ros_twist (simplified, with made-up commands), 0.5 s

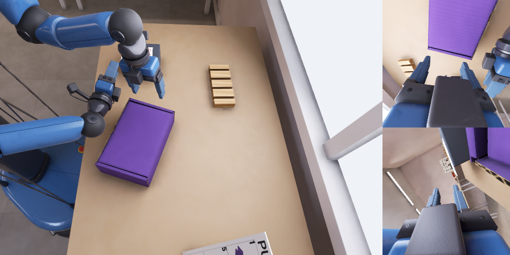R 376 204 119, -2 100 -6, -24 -6 -97, 34. L 518 111 162, 17 -3 -99, -97 15 -17, 76. Base. Camera 659 -323 769, 1 48 -88, 99 14 8

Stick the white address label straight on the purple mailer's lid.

right_twist: {linear: {x: -0.025, y: 0.080, z: -0.015}, angular: {x: 0.02, y: 0.01, z: 0.02}}
right_gripper: {position: 0.034}
left_twist: {linear: {x: 0.000, y: 0.000, z: 0.000}, angular: {x: 0.00, y: 0.00, z: 0.00}}
left_gripper: {position: 0.076}
cmd_vel: {linear: {x: 0.000, y: 0.000}, angular: {z: 0.000}}
